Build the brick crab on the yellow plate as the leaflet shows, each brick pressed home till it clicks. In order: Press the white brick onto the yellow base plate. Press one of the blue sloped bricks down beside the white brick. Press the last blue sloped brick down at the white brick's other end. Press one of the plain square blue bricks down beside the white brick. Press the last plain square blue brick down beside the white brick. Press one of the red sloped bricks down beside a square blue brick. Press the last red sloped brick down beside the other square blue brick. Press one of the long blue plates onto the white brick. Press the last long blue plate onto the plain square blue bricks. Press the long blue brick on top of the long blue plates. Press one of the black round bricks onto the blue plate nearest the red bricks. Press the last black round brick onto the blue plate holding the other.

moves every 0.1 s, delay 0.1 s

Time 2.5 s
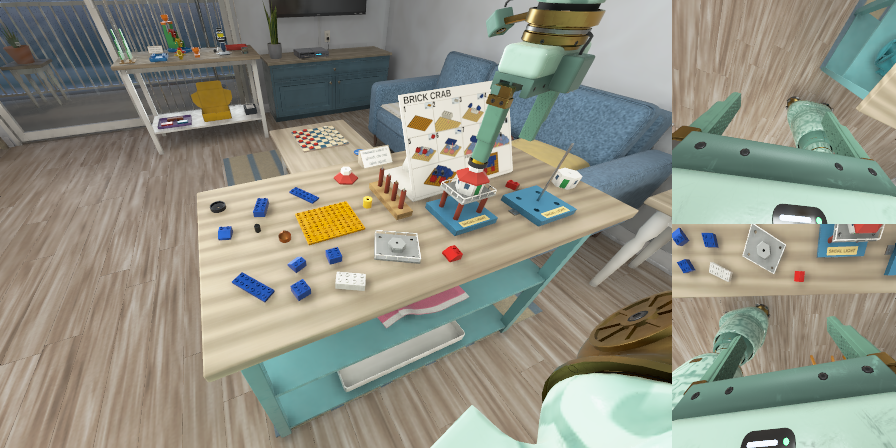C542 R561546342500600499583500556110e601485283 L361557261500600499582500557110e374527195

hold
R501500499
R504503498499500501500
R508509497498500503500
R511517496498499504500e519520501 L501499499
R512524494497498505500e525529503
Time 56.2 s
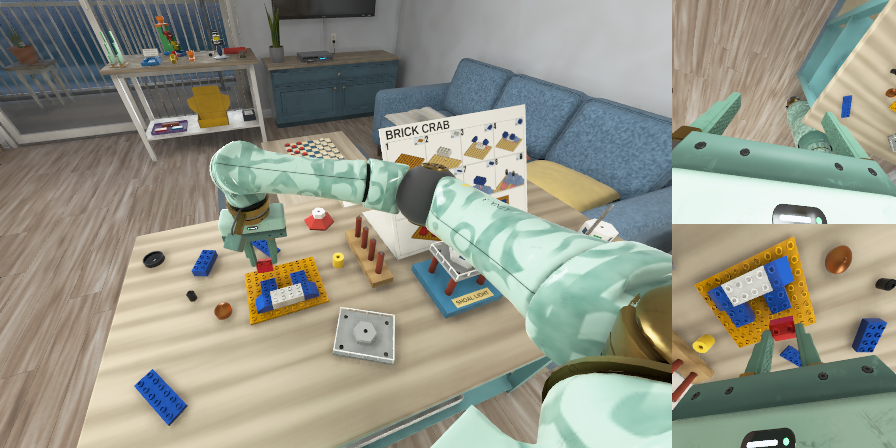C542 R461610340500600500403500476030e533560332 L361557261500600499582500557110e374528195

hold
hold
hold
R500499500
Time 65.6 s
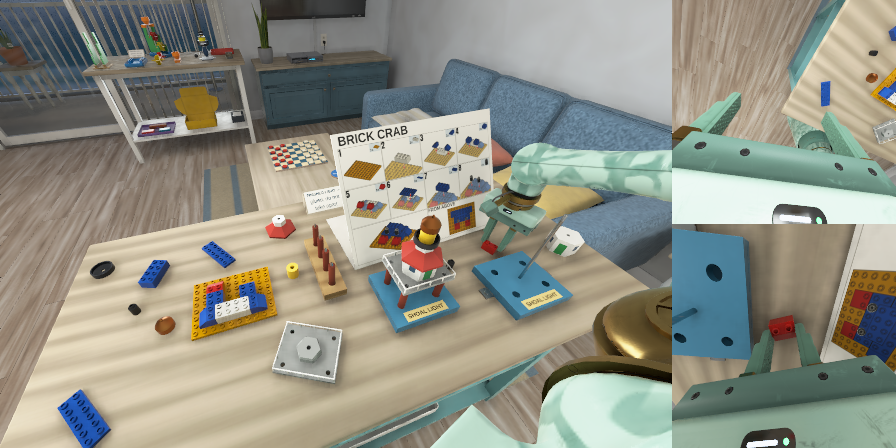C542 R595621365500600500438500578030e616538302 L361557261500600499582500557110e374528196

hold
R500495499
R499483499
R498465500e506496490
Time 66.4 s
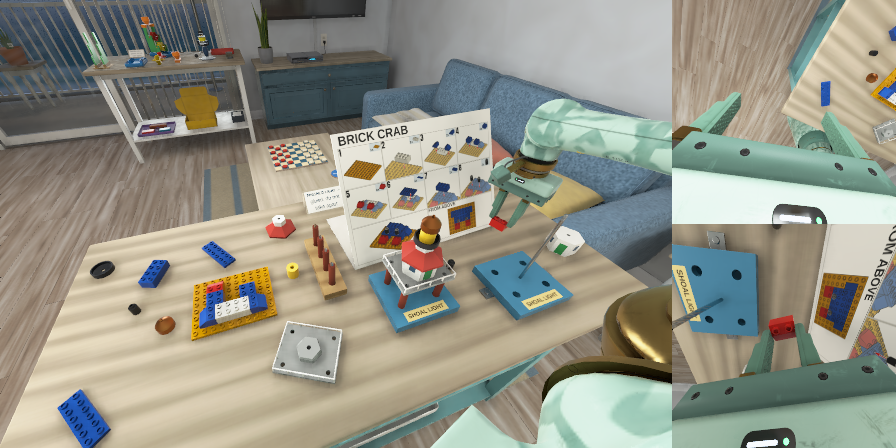C542 R592600366500600500438500578030e618535299 L361557261500600499582500557110e374527195

R468467514
R459481515
R453493513
R450500504
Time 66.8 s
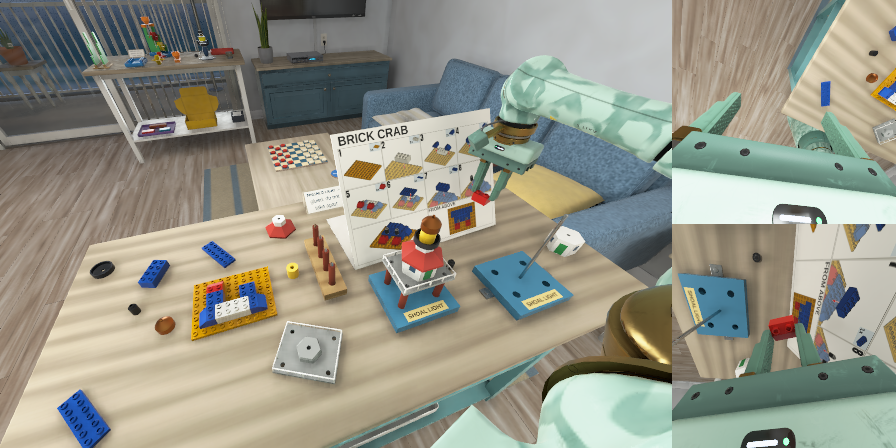C542 R577588372501600500438501578030e613538307 L361557261500600499582500557110e374528195

R449501495
R449501489501500501500
R450502485
R451503482e484504514
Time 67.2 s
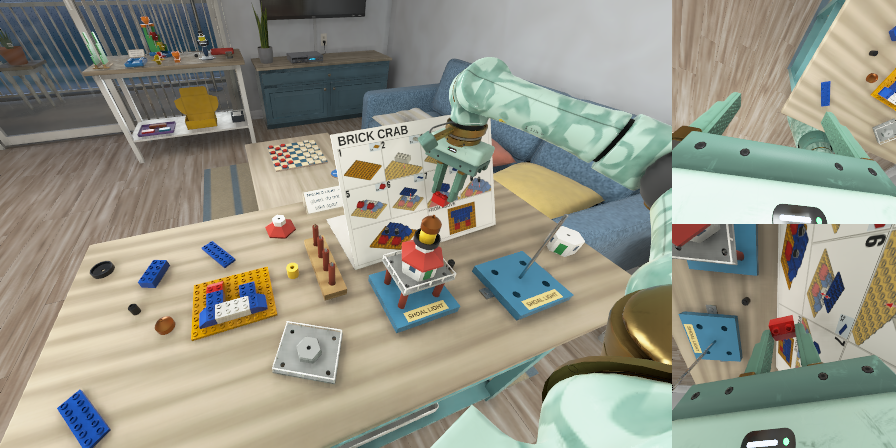C542 R554588369500600501438500578030e605543316 L361557261500600499582500557110e374527195

R452503480
R453502479
R454502477
R454502476
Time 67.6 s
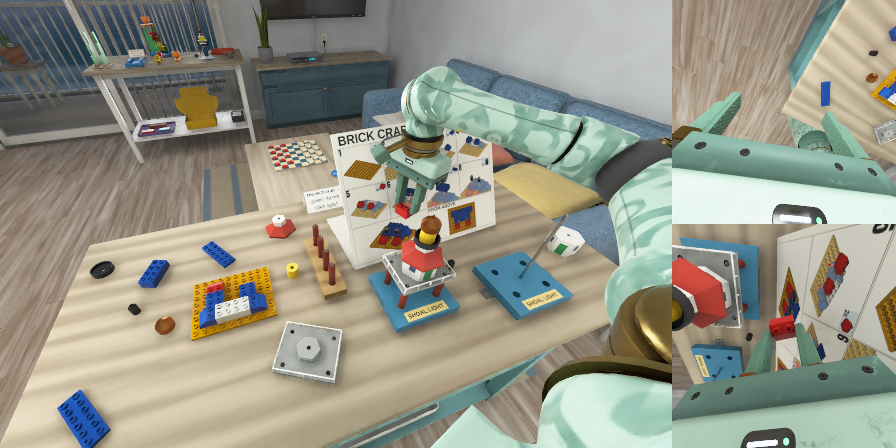C542 R533590360500600501438500578030e596545323 L361557261500600499582500557110e374527195

R456503477
R466502483
R477501488
R489500494
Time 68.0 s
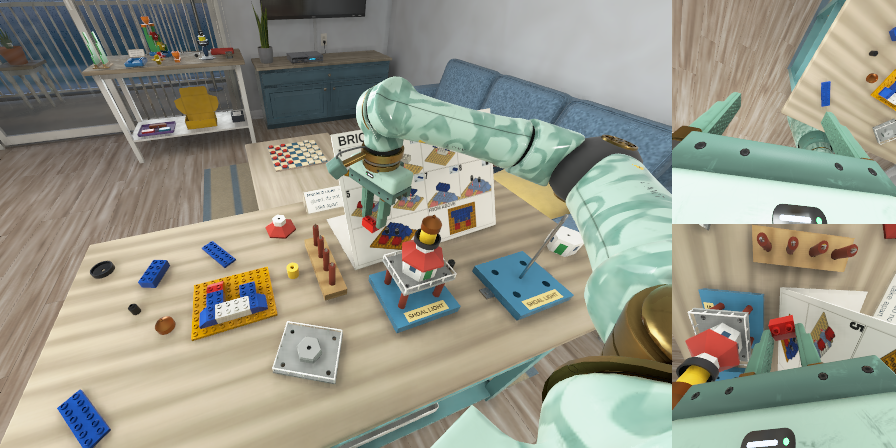C542 R516591351500600500438500578030e585547329 L361557261500600499582500557110e374527195

hold
hold
hold
R500499499
B501503500
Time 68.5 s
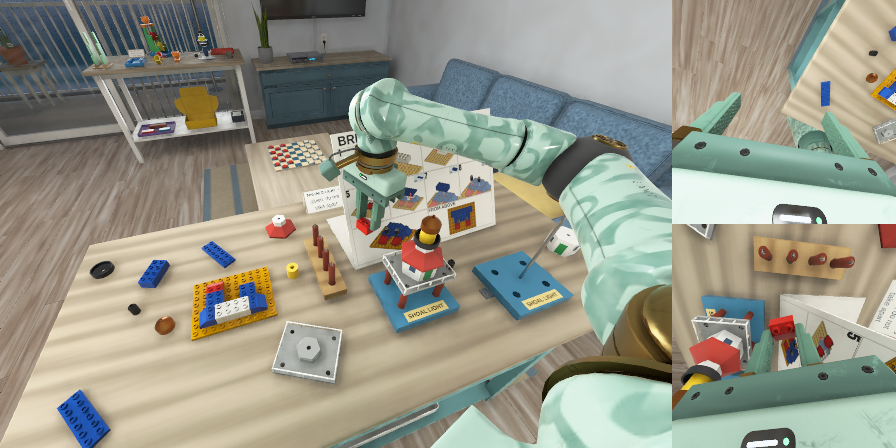C542 R514591350500600500438500578030e583548330 L361557261500600499582500557110e374527195

B503511500
B506522500
B510534500
R498499499 B513543500
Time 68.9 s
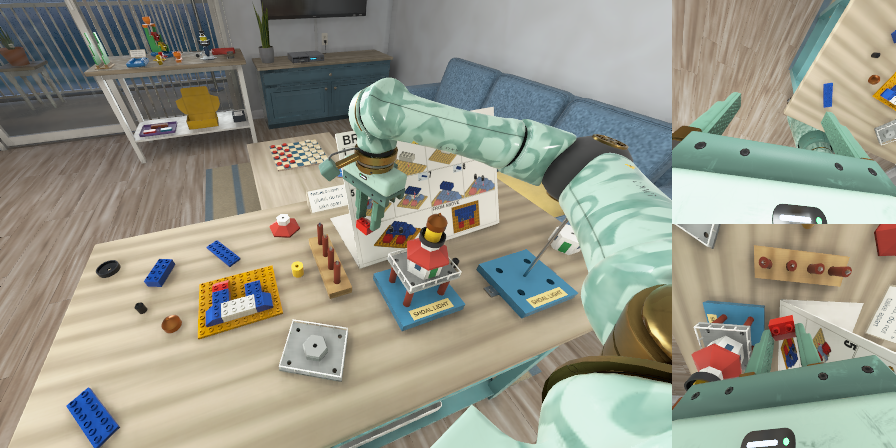C542 R514591350499600500438500578030e582548330 L361557261500600499582501557110e373527195

B515551499
B516556499
B517560500
B518560500
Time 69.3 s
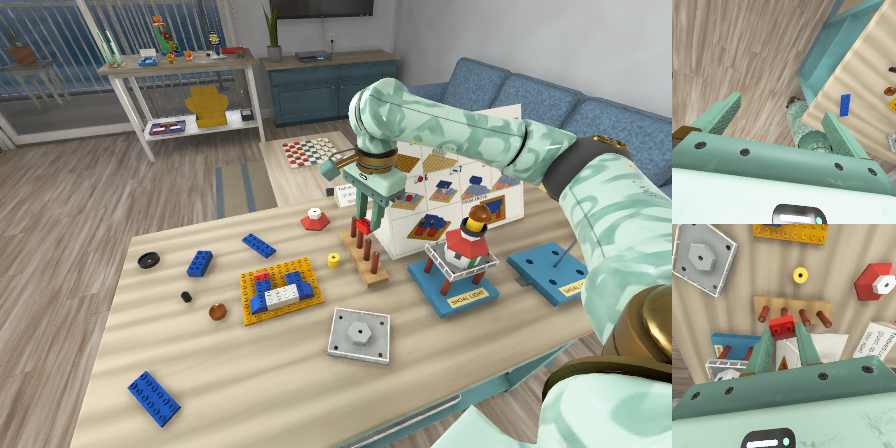C542 R514591350500600500438500578030e583548330 L361557261500600499582500557110e374527195

B517558499
B515553499
B513546500
B511538500
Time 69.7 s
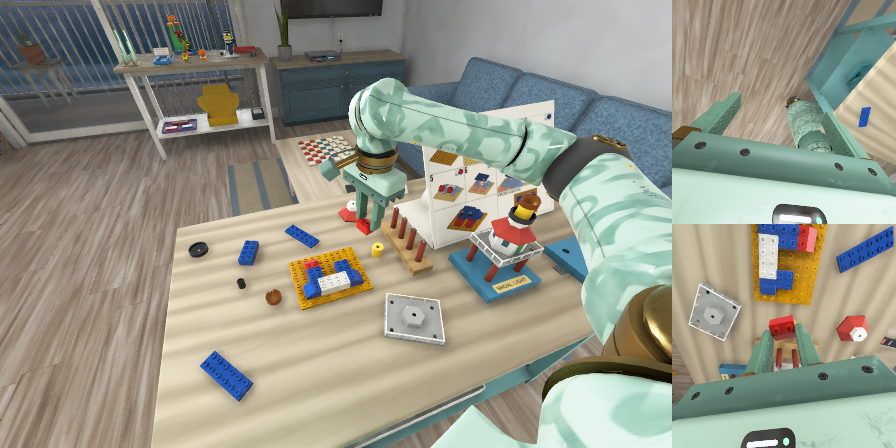C542 R514591350500600500438500578030e584548330 L361557261501600499582500557110e374527195

B508528500
B505516500
hold
hold
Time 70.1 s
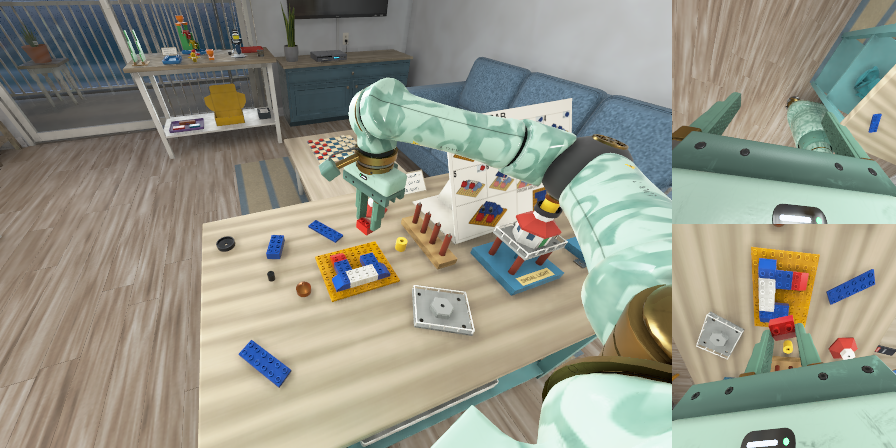C542 R515591350500600500438500578030e584548330 L361557261501600499582500557110e375528196

hold
hold
hold
hold
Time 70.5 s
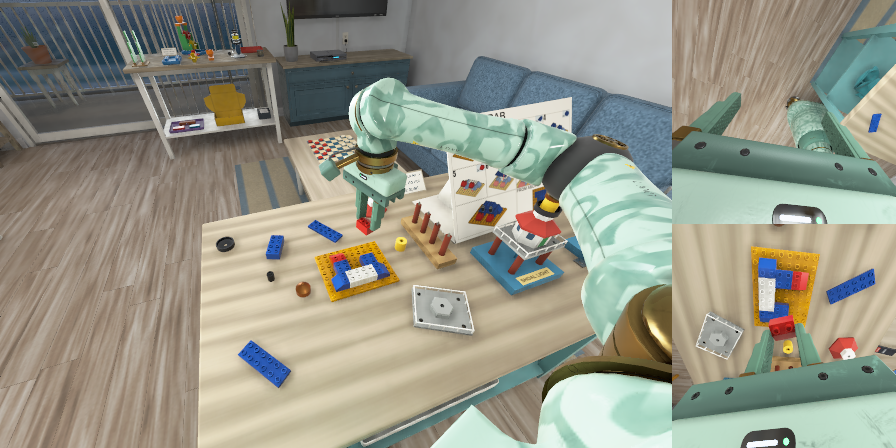C542 R514591350500600500438500578030e583548330 L361557261500600499582500557110e374527195

hold
R501505503500492500500
R501511507500482500500
R501515511500471500500
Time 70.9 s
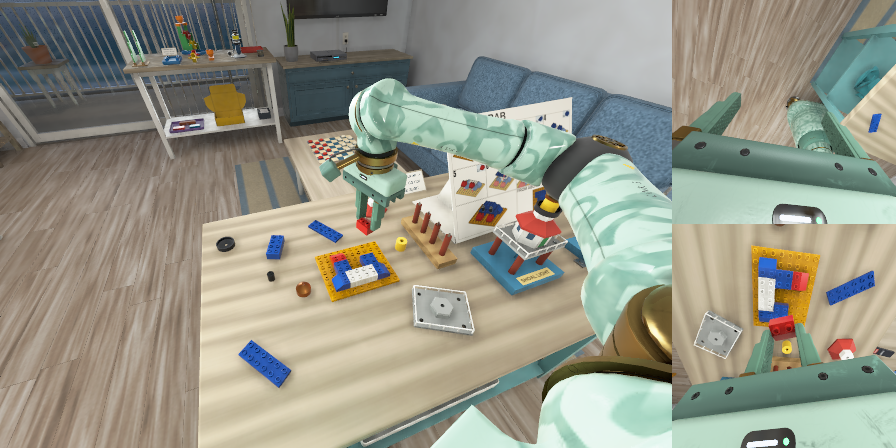C542 R514592351500600500434500575030e583548330 L361557261500600499582500557110e374528195

R502518512501462500500
R502519511501459500500
R501519509501458499500
R501520507501457499500
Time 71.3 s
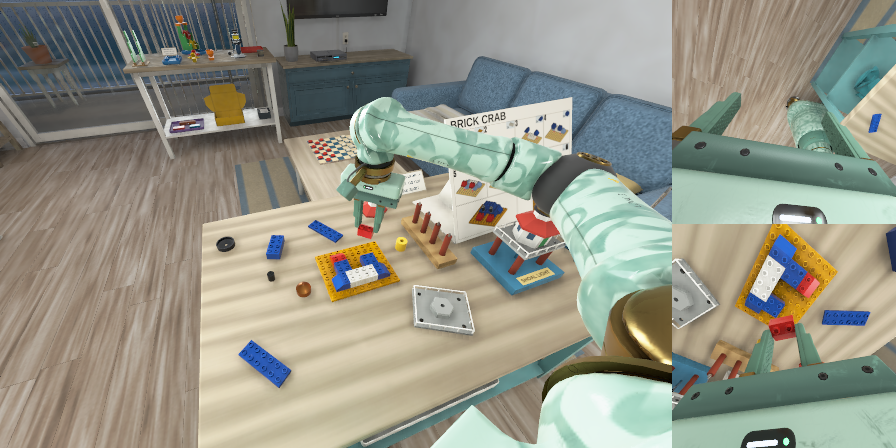C542 R515600356500600500405500531030e582555329 L361557261500600499582500557110e374528195

R501521506500459500500
R501520503500469500500
R501517501501481500500
R500509500501491500500
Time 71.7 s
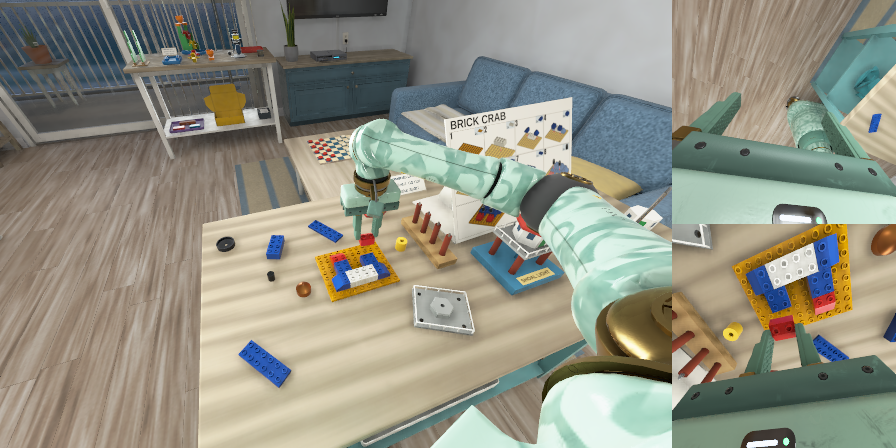C542 R515609358500600500404500474030e580562328 L361557261500600499582500557110e374528195

R500502500500497500500
hold
hold
R498503499
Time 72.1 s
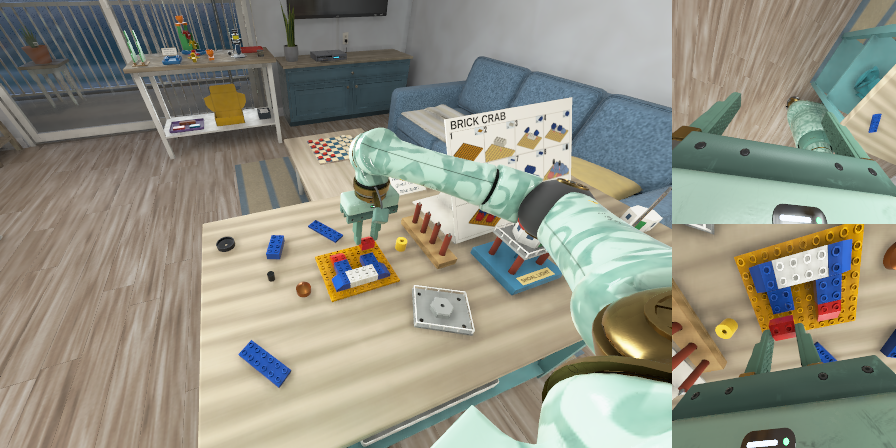C542 R515612358500600500406500466030e580563328 L361557261500600499582500557110e374527195

R496506499
R498509499
R500509499
R501509498
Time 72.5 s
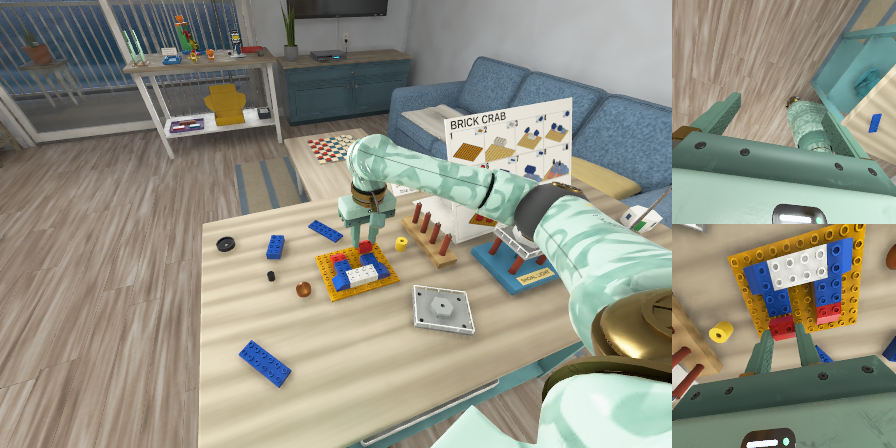C542 R514615358500600500406500466030e579565328 L361557261500600499582500557110e374527195

R501508497
R501506498
R500503499
R500502500
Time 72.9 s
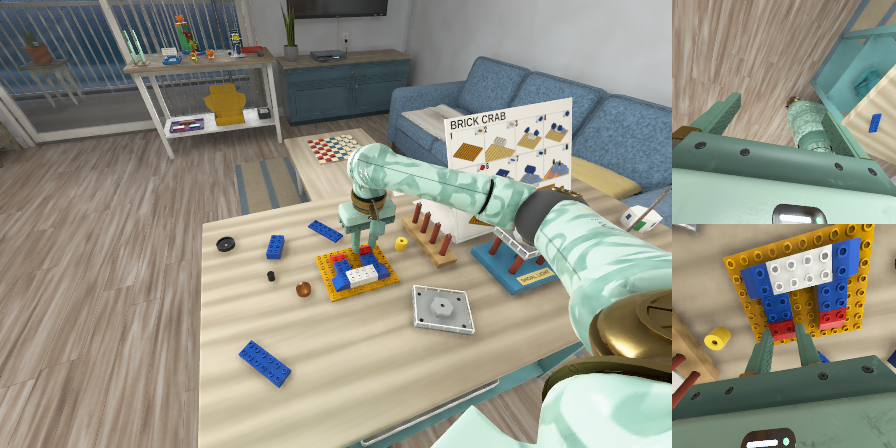C542 R514618357500600500406500466030e580566327 L361557261500600499582500557110e374528195

R501503500
R501507499
R501510499
R501510499499500500500
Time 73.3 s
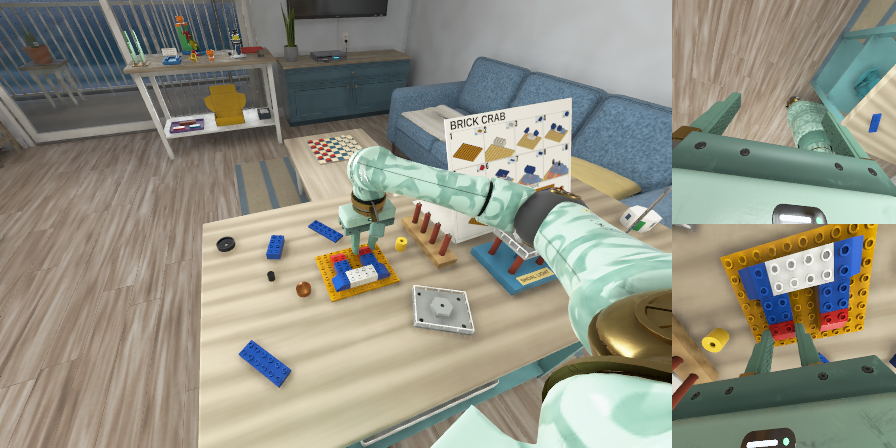C542 R514620358500600501406500466030e580567327 L361557261500600499582500557110e374528196

hold
hold
R501504499
R501500499499500500514
R500499499
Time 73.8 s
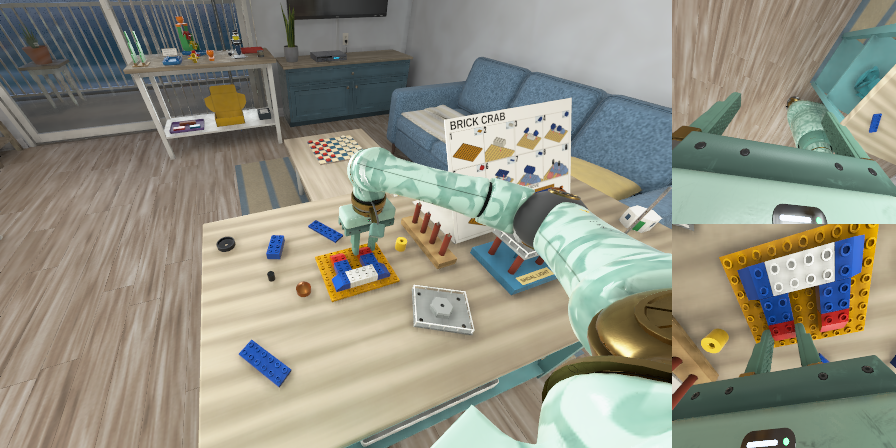C542 R514620358500600500406500466030e580567327 L361557261500600499582500557110e374528196

R500498499
R500496499
R501495500
R501489500
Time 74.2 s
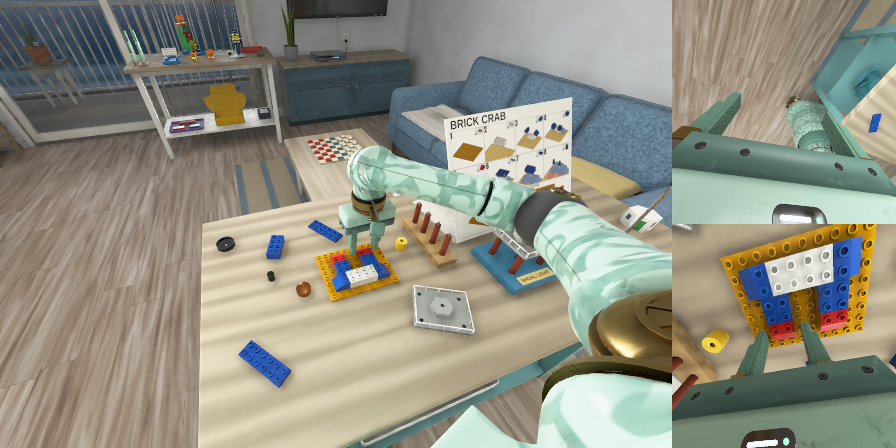C542 R514619357500600499406500466044e580567327 L361557261500600499582500557110e374527195

R499481501500501500540
R492473506500509500540
R485470512500518500540
R477478519500526500525
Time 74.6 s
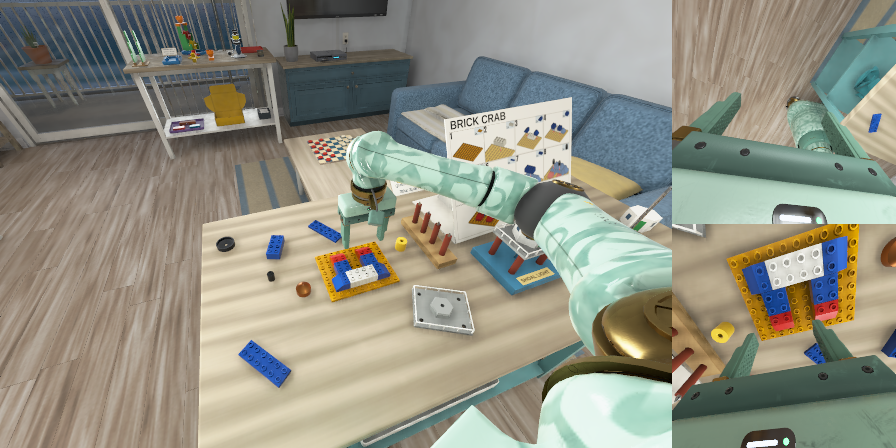C542 R513611359500600499404500472085e578563329 L361557261500600499582500557110e374528195

R472490524500532500500
R471497525500534500500
R471501525501535500500
R472508525501534500500
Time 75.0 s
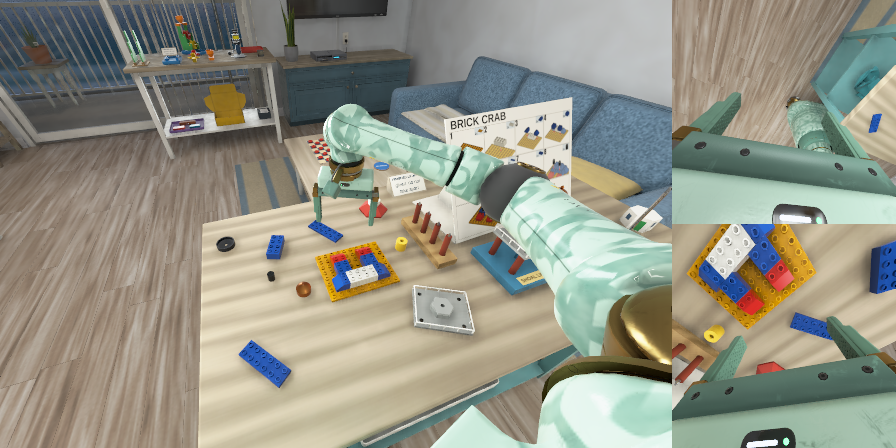C542 R502605368500600499401500517110e564559334 L361557261500600499582500557110e374527195

R474515522501530501500
R483519514501521501500
R494518506501512500500
R500512501
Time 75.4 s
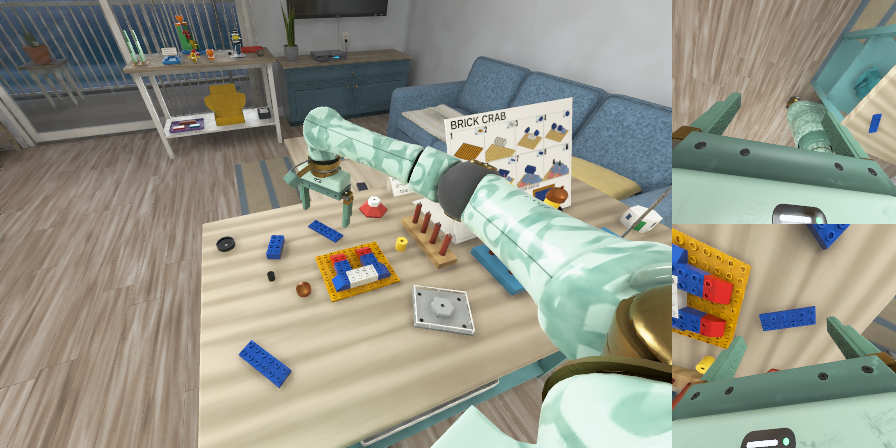C542 R491611377500600499418500557110e549560335 L361557261500600499582500557110e374527195

hold
hold
hold
R501510502500501500500
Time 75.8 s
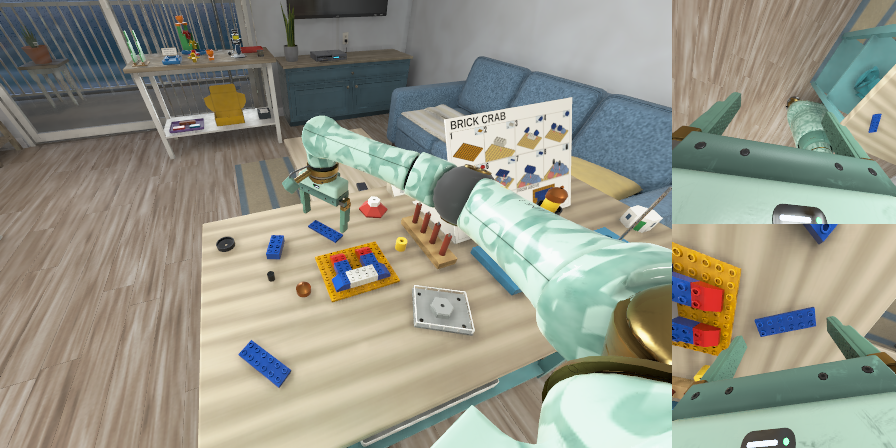C542 R491614378500600500420500560110e548561334 L361557261500600499582500557110e374527195

R501521504
R500521502
R500516500
R500510500
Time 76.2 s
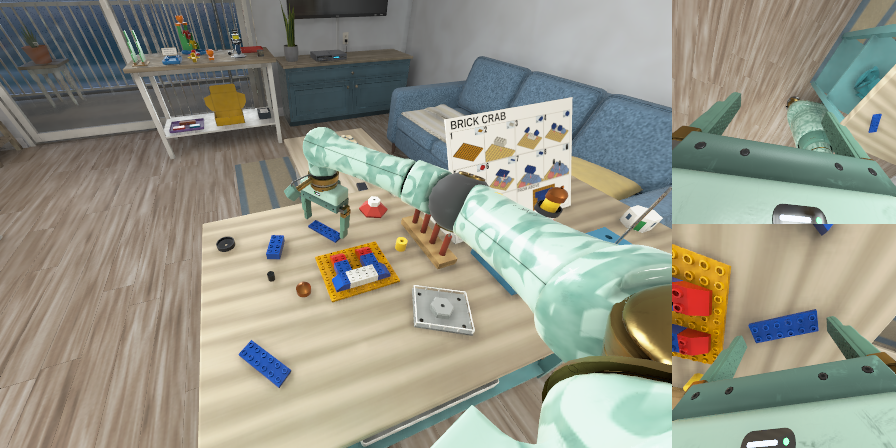C542 R491621379500600500421500561110e547564333 L361557261500600499582500557110e374528195

R500505500500500500460
R500502500500500500460
R501501499501500500460
R501501499500500500490
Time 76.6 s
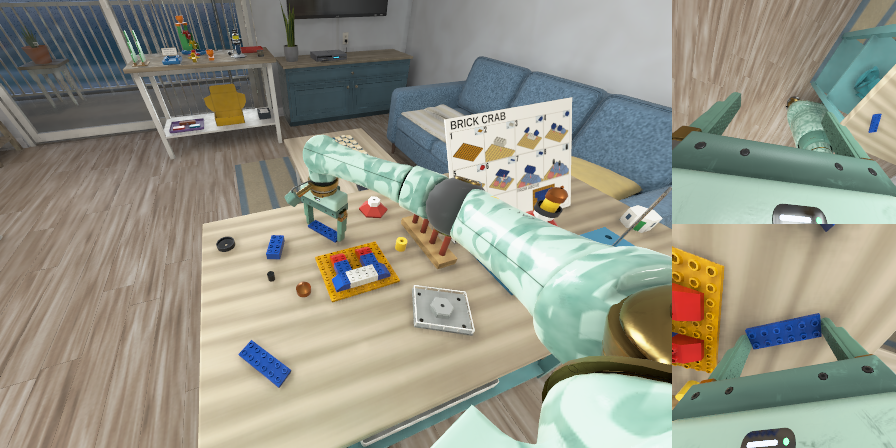C542 R491624379500600500421500561095e546565333 L361557261500600499582500557110e374528195

R501502500500500501490
R500501500500500501490
hold
hold
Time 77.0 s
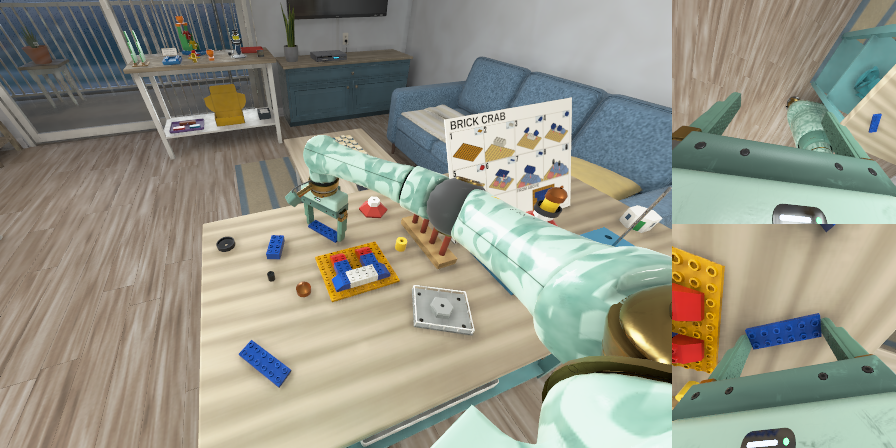C542 R491624379500600500421500561095e546566333 L361557261500600499582500557110e374528195

hold
R501489499501499500500
R502476497501496500500
R508466486500487500500
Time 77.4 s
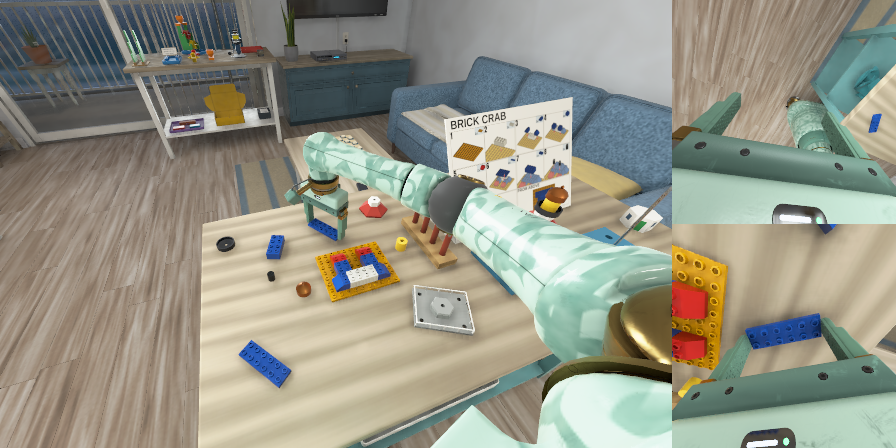C542 R491621379500600501420500560095e547565333 L361557261500600499582500557110e374527195

R514465474499478500500
R519475465499472500500
R522486459499469499500
R524495456499468499500
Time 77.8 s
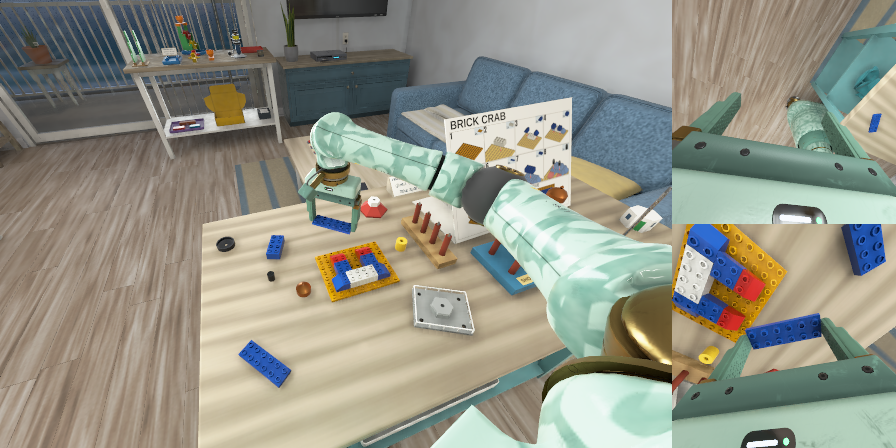C542 R497608367499600501404499528095e560561334 L361557261500600499582500557110e374528195

R524499455499468499500
R525502454499469499500
R523506456499472500500
R517512467499480500500
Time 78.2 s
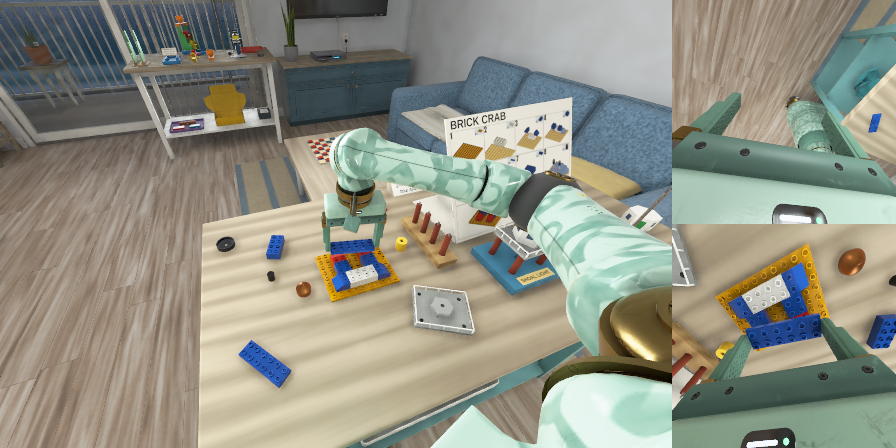C542 R508608347500600501402500482095e576561330 L361557261500600499582500557110e374528195

R511515480499488499500
R505511491499494499500
hold
hold
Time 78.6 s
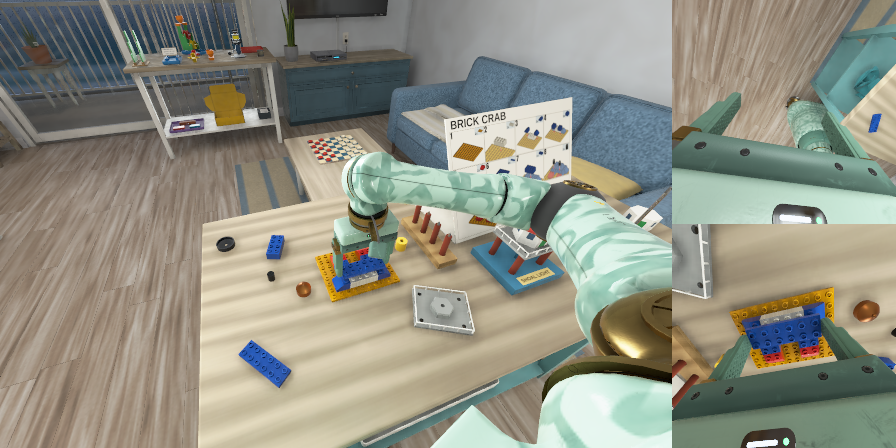C542 R512613340500600500406500466095e583563326 L361557261500600499582500557110e374527195

hold
R501504499
R501508499
R501507499
R500504499
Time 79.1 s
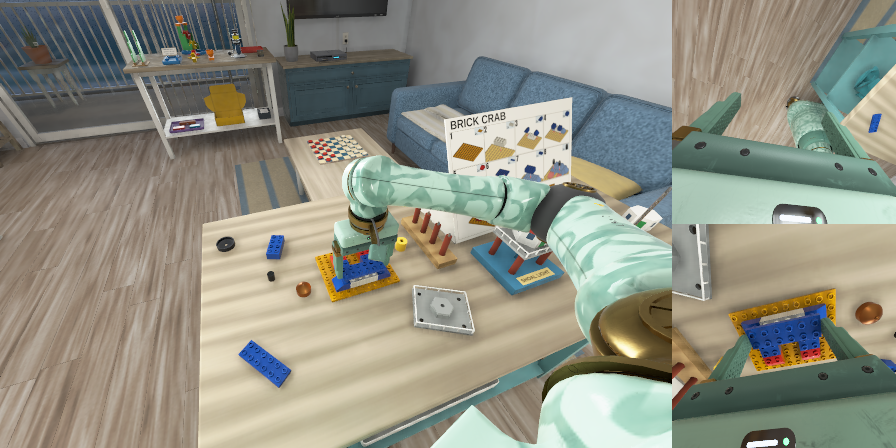C542 R512615340500600500406500466095e583564326 L361557261500600499582500557110e374528195

R500503499
R500504500
R501509500
R501515500
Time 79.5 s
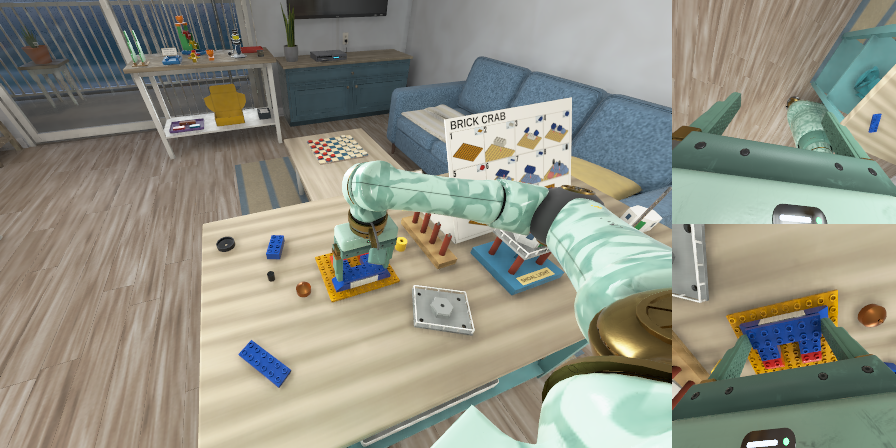C542 R512617340500600500406500466095e583565326 L361557261500600499582500557110e374528195

R501516500499500500500
hold
hold
hold
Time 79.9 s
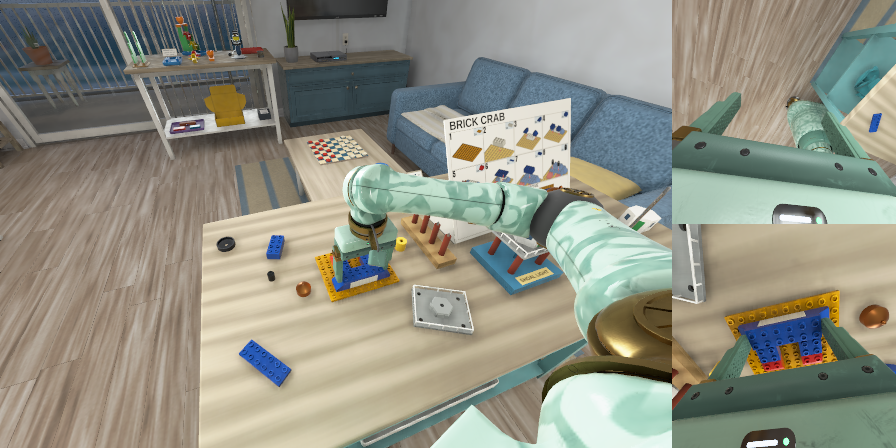C542 R512618340499600500406499466095e583566326 L361557262500600499582500557110e374528196

R501506500
R501501500499500499514
R501499500
R500498499500500500500
R500496499
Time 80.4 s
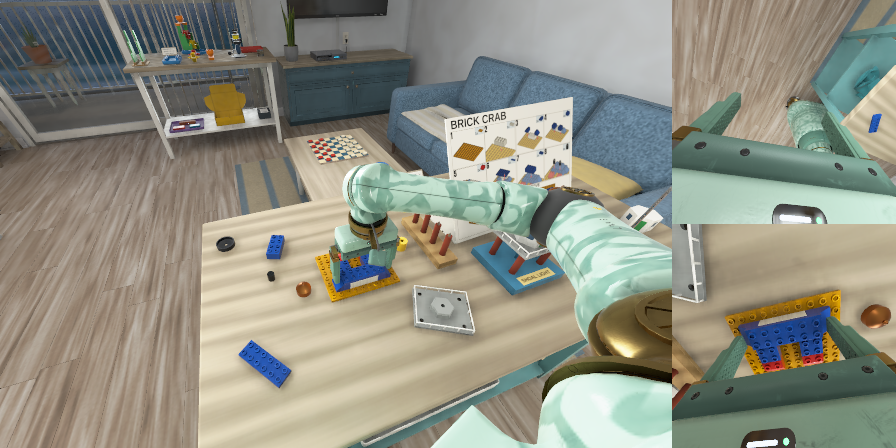C542 R513618339500600499406500466109e583565325 L361557261500600499582500557110e374527195

R500495499
R500488500
R499480498500501500500
R490474489500505500500
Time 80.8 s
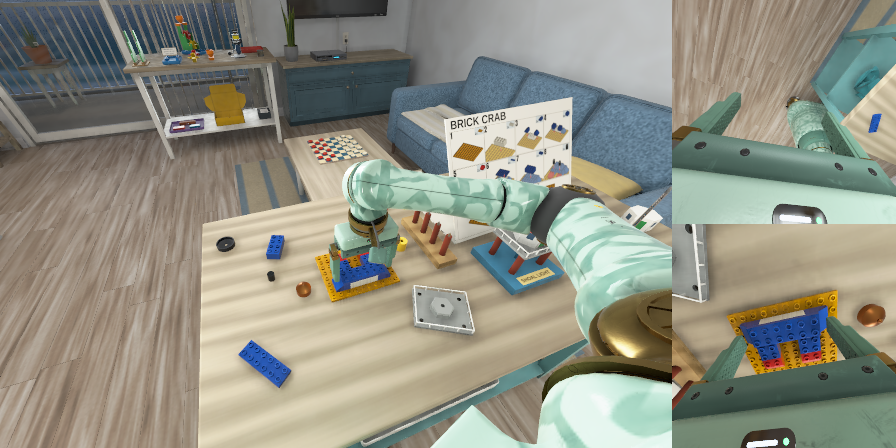C542 R512615339500600499406500466109e583564326 L361557261500600499582500557110e374527195

R479473480500510500500
R470481472500514500500
R466490467500517500500
R464495465500520500500
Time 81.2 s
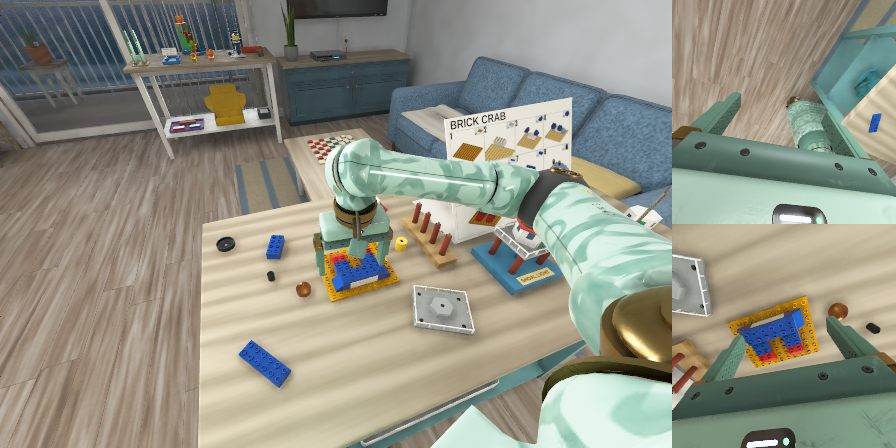C542 R504605331500600500402500479109e576560331 L361557261500600499582500557110e374527195

R463498465500522500500
R463499464499523501500e456499507
R463500465499523501500e455500504
R464503465500522501500e453498501
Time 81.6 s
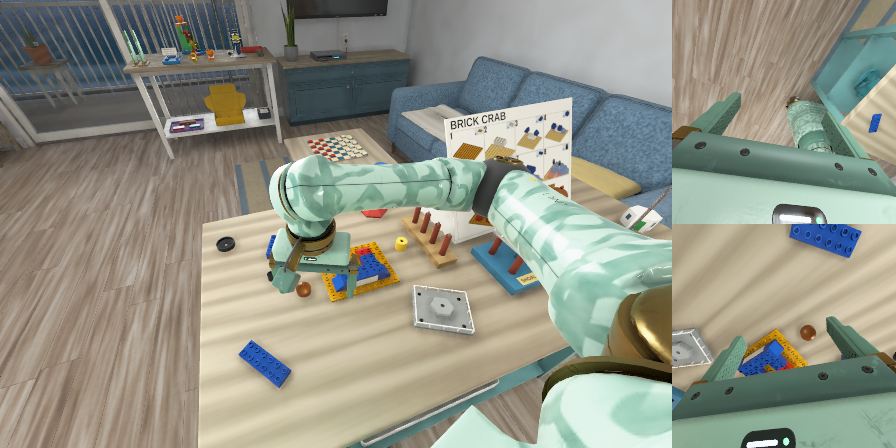C542 R488603316500600500401500512109e557558335 L361557261500600499582500557110e374527195

R464505465500521501500e453498497
R465511466500520501500e455503493
R468517470499517501500e460509490
R480521481499511500500e476514491
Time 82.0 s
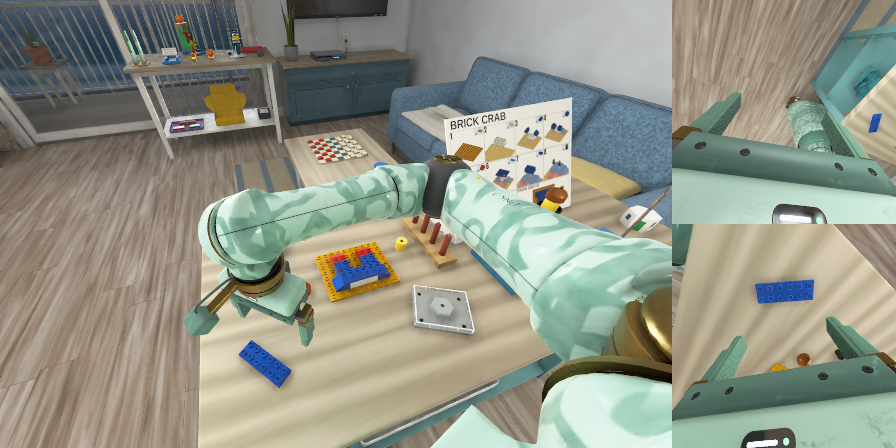C542 R472607301500600501410500543109e536558334 L361557261500600499582500557110e374528195

R493520492500506500500
R500512498
hold
R500500500
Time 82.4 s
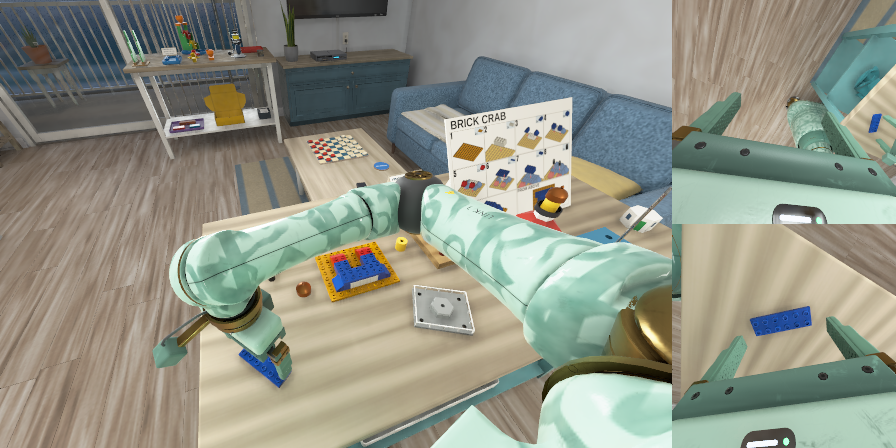C542 R467614295500600500415500553109e530562331 L361557261500600499582500557110e374527195

hold
R501501500
R503509499500501501500
R504518499
